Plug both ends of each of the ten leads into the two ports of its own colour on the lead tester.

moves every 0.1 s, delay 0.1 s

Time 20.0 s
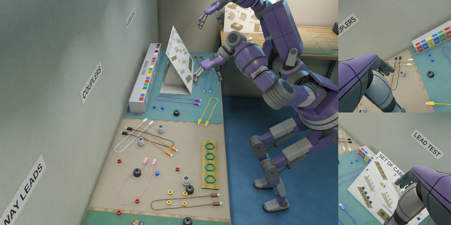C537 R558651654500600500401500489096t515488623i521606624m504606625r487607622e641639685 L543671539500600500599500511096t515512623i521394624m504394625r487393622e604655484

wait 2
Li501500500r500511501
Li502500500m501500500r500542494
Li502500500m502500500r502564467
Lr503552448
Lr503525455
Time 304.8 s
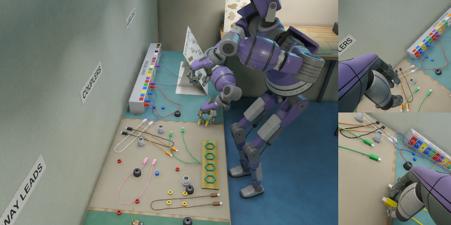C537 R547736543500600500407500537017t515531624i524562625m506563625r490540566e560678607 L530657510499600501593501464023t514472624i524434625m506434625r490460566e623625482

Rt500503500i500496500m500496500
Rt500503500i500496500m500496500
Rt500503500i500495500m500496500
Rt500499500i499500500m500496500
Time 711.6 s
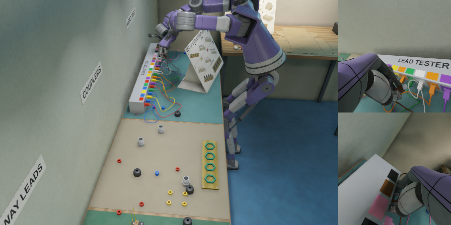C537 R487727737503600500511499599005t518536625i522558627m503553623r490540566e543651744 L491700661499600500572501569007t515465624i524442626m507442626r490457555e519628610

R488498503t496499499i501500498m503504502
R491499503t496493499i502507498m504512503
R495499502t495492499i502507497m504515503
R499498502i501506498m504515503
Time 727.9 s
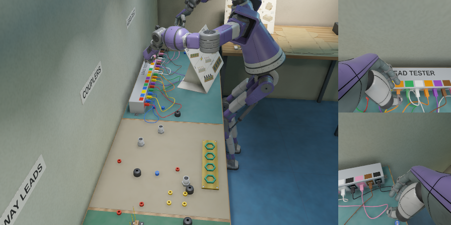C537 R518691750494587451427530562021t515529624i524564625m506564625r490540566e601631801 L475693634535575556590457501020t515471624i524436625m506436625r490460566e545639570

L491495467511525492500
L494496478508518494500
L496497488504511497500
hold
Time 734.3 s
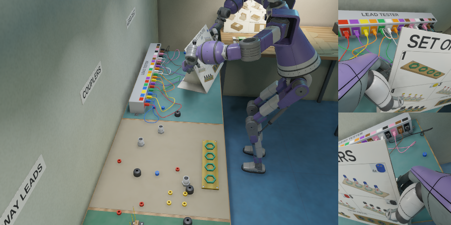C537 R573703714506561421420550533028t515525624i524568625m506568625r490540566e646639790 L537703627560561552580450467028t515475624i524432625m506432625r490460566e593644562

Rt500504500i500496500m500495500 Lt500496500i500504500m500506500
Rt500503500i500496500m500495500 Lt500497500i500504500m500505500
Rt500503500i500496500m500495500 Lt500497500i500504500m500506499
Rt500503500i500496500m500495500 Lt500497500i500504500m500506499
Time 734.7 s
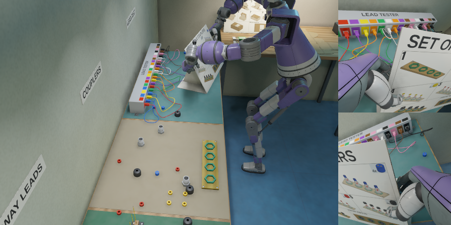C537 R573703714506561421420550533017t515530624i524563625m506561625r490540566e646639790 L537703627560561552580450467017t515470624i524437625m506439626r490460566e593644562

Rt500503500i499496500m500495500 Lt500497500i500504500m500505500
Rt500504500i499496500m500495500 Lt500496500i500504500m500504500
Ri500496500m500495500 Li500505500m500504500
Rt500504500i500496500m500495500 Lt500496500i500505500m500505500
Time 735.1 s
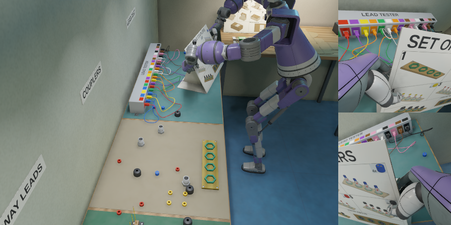C537 R573703715506561421420550533008t515534624i523559625m506555625r490540566e646639790 L537703627560561552580450467007t515466624i524442625m507445625r490460566e593644562

Rt500504500i500496500m500496500 Lt500496500i500505500
Rt500504500i500495500m500497500 Lt500501500i500505500
Rt500499500i500495500m500499500 Lt500498499i499501499
Rt500503499i500500499m500498499 Lt501493498i499502499m499503498r500500498
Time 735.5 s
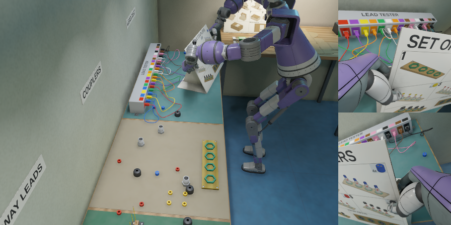C537 R573703715506561421420550533001t515537625i524554625m506552626r490540566e646639790 L537703627560561552580450467002t515465624i524448626m507448626r490460566e593644562

Rt501508498i499499499m500496498r500500499 Lt501487496i499503498m499505497r500500497
Rt501513496i499497498m499494497r500500497
Rt501514495m499493496 Lt501488496i499504498m500506497r500500497
R500500500i499495498m499492496r500500497 Lr500500497
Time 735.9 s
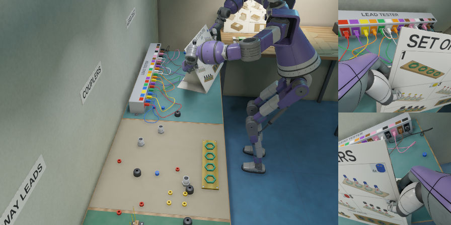C537 R573703714506561421420550533000t515538624i523552625m506552626r490541564e646639790 L537703627560561552580450467000t515462624i523448624m506449625r490460563e593644562

R500499500t501512496r500500497 L500499500
R500497500 L500497500r500500497
R499494500r500500497 L500493500
R496491500500499500500 L499491499500499500500r500499497
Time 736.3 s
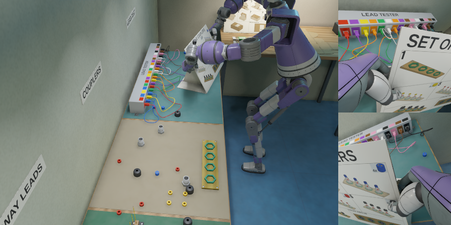C537 R573702714506561421420550533000t515538624i523552624m506552626r490541561e646639790 L537702627560561552580450467000t515462624i523448624m507449625r490460560e593644562

R484493500500496500500r500501497 L495493495500497500500
R470497499500494500500 L490497491500494500500
R462500499500492500500 L487499490500492500500t501490497r500499499
R460499499500492500500r500501498e466501485 L487500489500492500500
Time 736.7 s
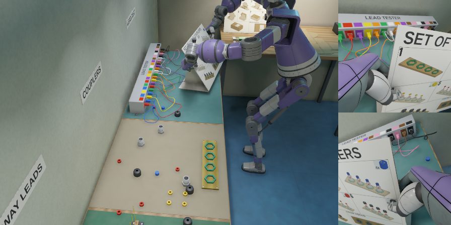C537 R565700714511561422418550528000t515538624i523552625m506551626r490541558e637639787 L534700625557561555582450471000t515462624i523448624m507449625r490459557e593644561

R461499498500492500500 L489499489500492500500e500498499
R462499497500492500500 L489499490500491500500r500499499e503496498
R461500497500492501500 L489499490500491500500
R461499497500492501500 L489500491500492500500
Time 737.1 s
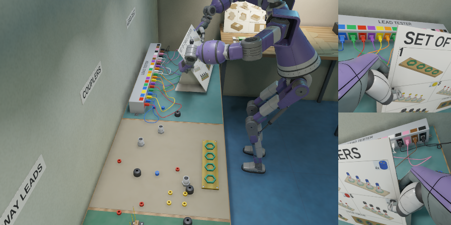C537 R549700713521561423416551518000t515538624i523553625m506551626r490542556e624641779 L529700621550561562584450481000t515462624i523448624m507449625r490458556e594643561

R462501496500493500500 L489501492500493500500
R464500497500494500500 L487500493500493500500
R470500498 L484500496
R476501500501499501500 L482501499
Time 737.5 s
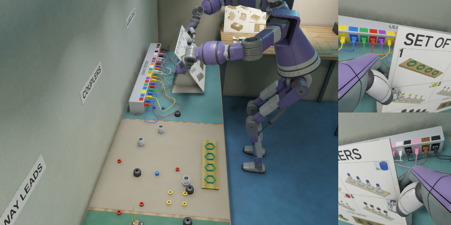C537 R534700712529560426414551509000t515538624i523552625m506551625r490542556e611646769 L524700618544561567586449490000t515462624i523448624m507449625r490457556e593643562

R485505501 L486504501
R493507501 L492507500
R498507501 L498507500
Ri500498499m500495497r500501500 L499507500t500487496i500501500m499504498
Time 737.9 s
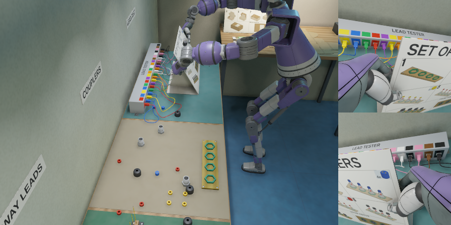C537 R529700712528561426414550508000t515537625i523551624m506550625r490542556e608648766 L519700618543560567586450490000t516464624i523450623m507451624r490457556e590644565

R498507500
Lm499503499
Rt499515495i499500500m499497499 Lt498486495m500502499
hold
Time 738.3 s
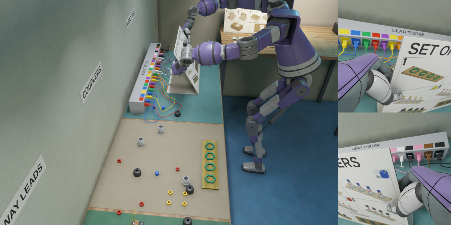C537 R529701712528561426414550509000t516536625i522550624m506549625r490543556e608648765 L519701618543560567586450490000t516465624i523450624m506451624r490457556e589644565

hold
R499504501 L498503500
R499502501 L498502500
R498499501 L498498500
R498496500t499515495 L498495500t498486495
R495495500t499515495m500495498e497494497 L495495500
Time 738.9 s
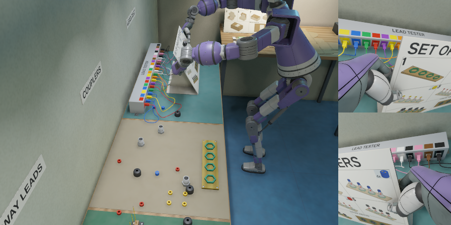C537 R529700712528561426414550509000t515538624i523552624m506551626r490543556e608647766 L518700618543561567586449490000t515463624i523449624m507449625r490457556e590644565

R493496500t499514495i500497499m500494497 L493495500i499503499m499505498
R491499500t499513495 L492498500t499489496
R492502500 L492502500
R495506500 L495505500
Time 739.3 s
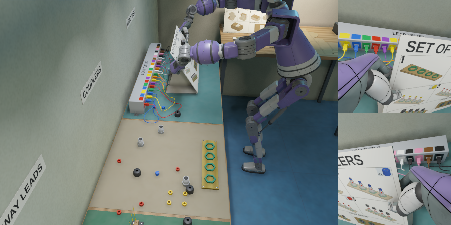C537 R526699712528561426414550509000t515538624i523552624m506551626r490543556e606647763 L515699618543561567586450490000t515462624i523448625m506449625r490457556e587644567

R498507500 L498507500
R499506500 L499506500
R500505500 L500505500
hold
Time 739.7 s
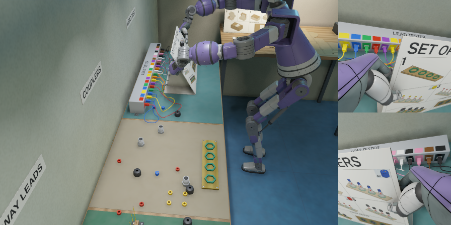C537 R525701712528561426414550509000t515537624i523551624m506550625r490543556e606648762 L515701618543561567586450490000t515463624i523449624m506450625r490457556e587645568

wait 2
Rt499507498i500499500m500497499 Lt499494498i500501499m500502499
Rt500501500i500501500m500500501 Lt500499500i500499500m500500501
Rt500499500m500501500 Lt500501500m500499500
Rt500499500i500502500m500502500 Lt500501500i500498501m500498500
Rt500499499i500503500m500503499 Lt500501499i500497500m500497499
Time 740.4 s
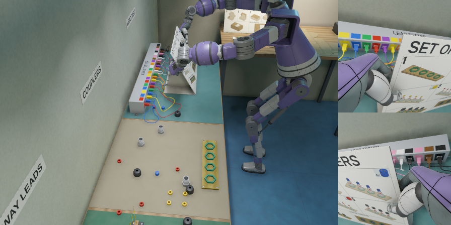C537 R525701712528561426414550509002t516534625i523552624m506551626r490543556e606648762 L515701618543561567586450490002t515466624i523449624m506449625r490457556e587645568

Rt500499499i500503500m500504500 Lt500502499i500497500m500496500
Rt500493499i500510501m500512500r500498504 Lt500508499i500489500m500487500r500501504
Rt499486499i501514501m500516500r500499505 Lt500514500i501485501m500484501r500502506
Rt499489500i501513501r500499505 Lt500510501r500502508
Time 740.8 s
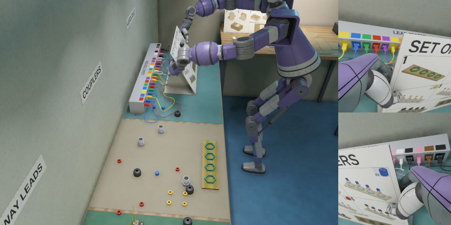C537 R525702712528561426414550509013t516530624i523559625m506559625r490542558e606648762 L515702618543561567586449490014t515470623i523441624m506440625r490458558e587645568

Rt500496500r500499506 Lt500503501
Lm500498500r500500504
Rr500499504 Li500499500r500500502
R499499502 L499499498
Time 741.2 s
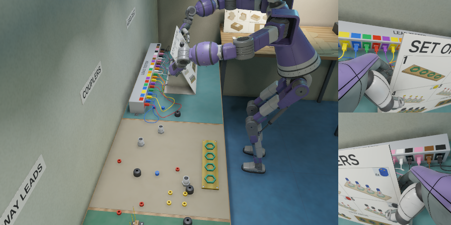C537 R525702712528561426414550509031t515523624i524569625m506569625r490541564e606648762 L515702618543561567586449490030t515477624i524432625m506431626r490459565e587645568

R498496505 L497497496
R497492510 L495492492
R495488516 L492488487
R494484520 L490484482e494493506
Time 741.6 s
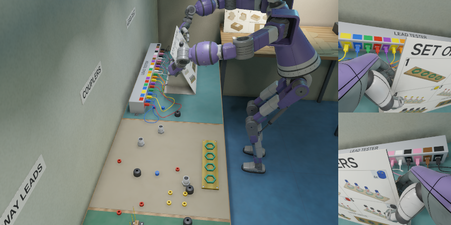C537 R524700715528561426414550509030t515524624i524569625m506569625r490540566e605648762 L513700616543561567586449490030t515476625i524431625m506431626r490460566e586645569

R493482521501501501500 L489482482
R493477522 L489477481500499501500
R494471523 L489472481
R494464521 L490465482
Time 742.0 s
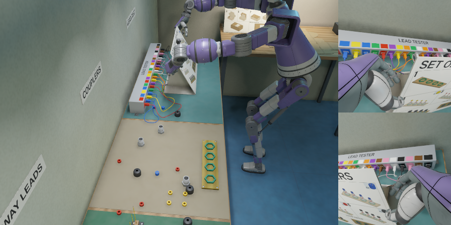C537 R522691724527562426414549510030t515524624i524569625m506569625r490540566e605644761 L509691608542561567586450491030t515476625i524431625m506431626r490460566e583641571

R493460521501501501500 L490462483
R494465518 L491466485
R496474514 L494475490
R498486508 L497486494
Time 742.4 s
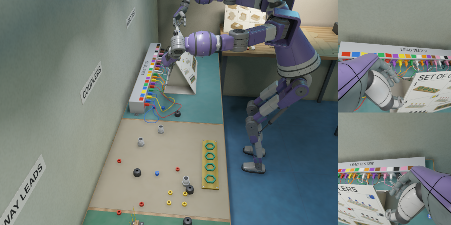C537 R519676732525563427413549512030t515524624i524569625m506569625r490540566e602638758 L505677601542561567586450491030t515476625i524431625m506431626r490460566e579637577

R499494503
hold
hold
R500500500
